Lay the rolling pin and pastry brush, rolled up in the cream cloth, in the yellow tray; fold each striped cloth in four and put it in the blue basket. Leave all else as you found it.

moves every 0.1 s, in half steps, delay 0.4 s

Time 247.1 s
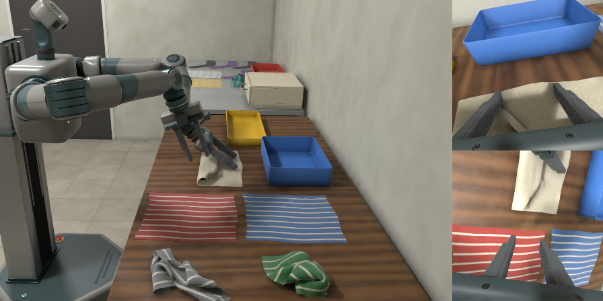C522 R481639571534594500594466500046e403572505 L513667632580560500500500400101e446591709

L444486531501500472500e501510508
L444492529501500472500e502516502
L447500528500500474500e502522498
L458512519499500482500
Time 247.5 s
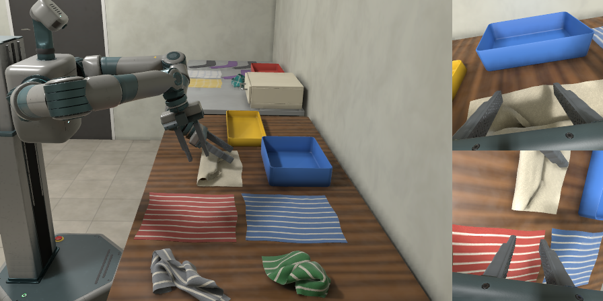C522 R481638571535594500594465500046e403572505 L507661635587550500500500400101e445590712

R498498502 L472522511500500488500
L487520506
hold
hold
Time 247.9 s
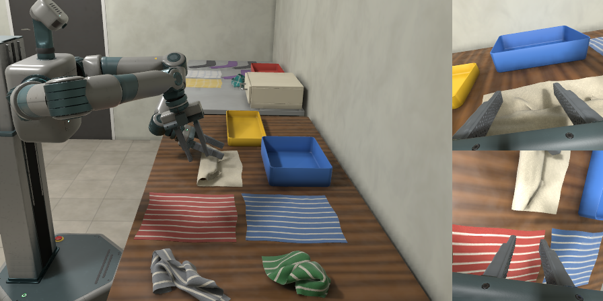C522 R481638571535594500594465500046e403571505 L499660640593536500500500400101e446592712

L498498502500498500497
hold
hold
L498498502500500500509
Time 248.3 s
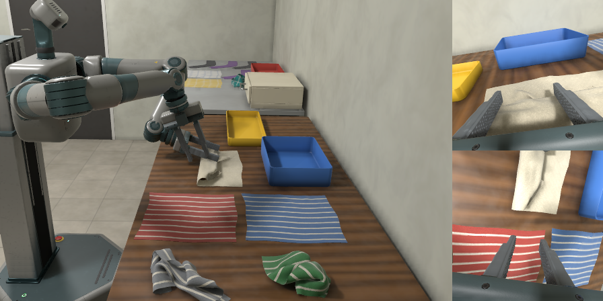C522 R481638571535594500594465500046e403571505 L496663640595533500500500400101e446595711

hold
hold
hold
hold
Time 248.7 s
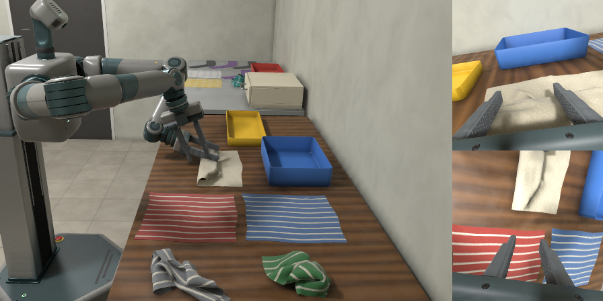C522 R481638571535594500594465500046e403571505 L496663640594533500500500400100e446595711

L498502502
L498504502
L498506502
L498508502
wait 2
L498510502
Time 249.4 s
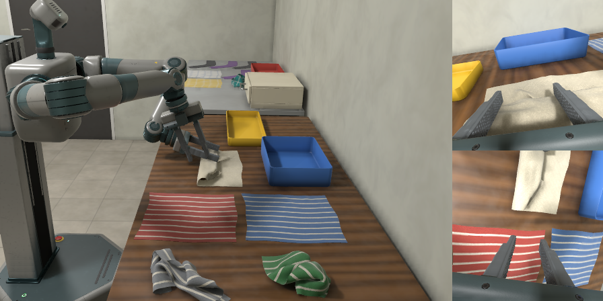C522 R481638571535594500594465500046e403571505 L496663640595532500500500400100e446595711

hold
L493508503
L488508502
L484506501
L480506501
L477508502
L477508502
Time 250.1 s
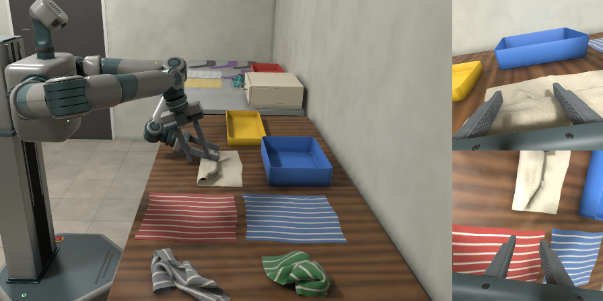C522 R481638571535594500594465500046e404571505 L496663640595533500500500400100e446596711

L478508500
L478508500
L478508500
L478508500
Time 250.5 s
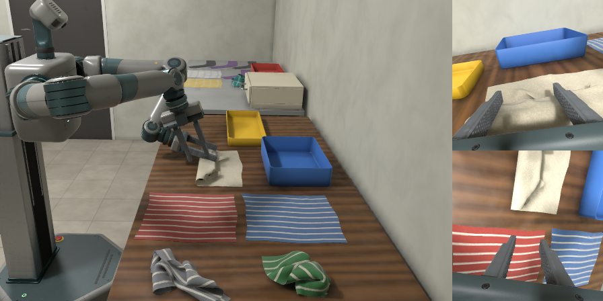C522 R481638571535594500594465500046e404571505 L494662640595532500500500400100e446596710

L478510500
L478508500
L478508500
L476508500
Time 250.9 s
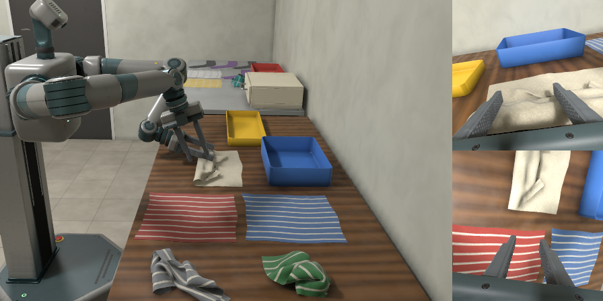C522 R481638571535594500594465500046e404571505 L491662640595532500500500400100e446596710

L478508500
L478508500
L478508500
L476508500
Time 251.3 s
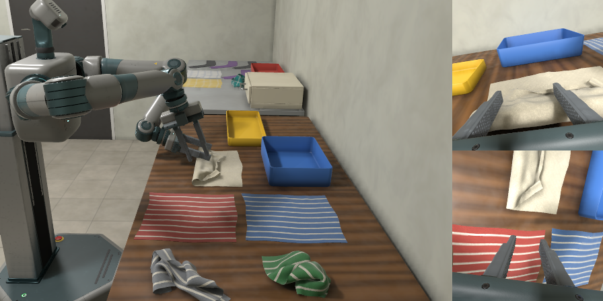C522 R481638571535594500594465500046e404571505 L488662640595532500500500400100e446597710

L476510500
L478508500
L478508500
L476508500
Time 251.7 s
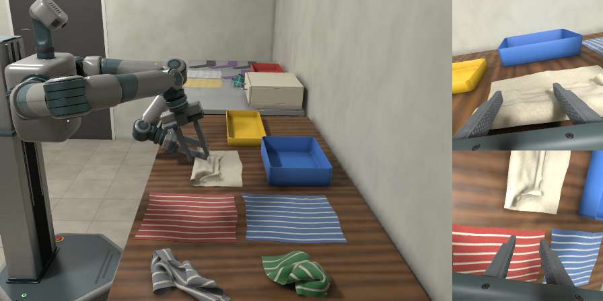C522 R481638571535594500594465500046e404571505 L485661640595532501500500400100e446597709

L476510500
L476510500
L478510500
L478510498
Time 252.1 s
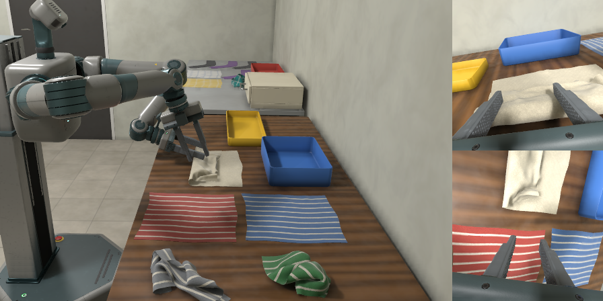C522 R481638571535594500594465500046e404571505 L482661640595531501500501400100e446598708

L480510499
hold
hold
hold
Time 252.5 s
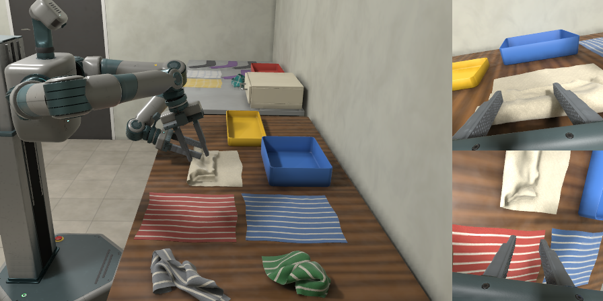C522 R481638571535594500594465500046e404571505 L479660640595531501501500400100e446598707

hold
L500496498e501486504
L503492492498502512500e499468504
L515494480e500456490
L529498470496500510500e498450473
